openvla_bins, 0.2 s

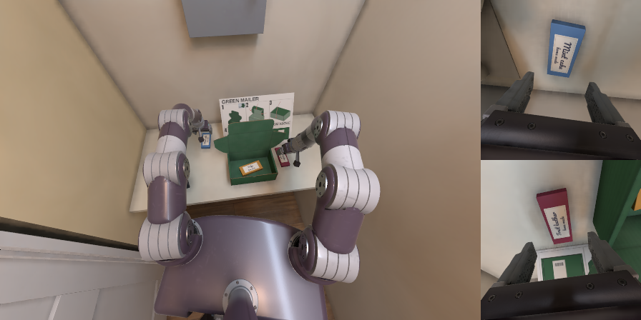R 255 -46 922, -8 16 98, -98 16 -10, 82. L -221 -168 996, -2 16 99, -100 3 -3, 82. Base. Camera 1696, 0 -54 -84

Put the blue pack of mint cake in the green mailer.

128 134 141 128 128 128 222 128 132 137 128 128 128 224 128 128 128
